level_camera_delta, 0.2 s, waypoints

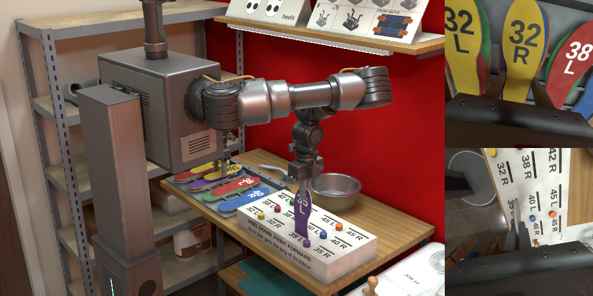R 235 755 1397, -1 100 0, 81 1 59, 4. L -42 930 1954, 0 100 0, 54 0 -84, 54. Base. Camera 1722, -1 39 92, 100 4 0

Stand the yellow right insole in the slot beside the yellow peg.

R500518500501499499496 L510460480502509486490 B500500500
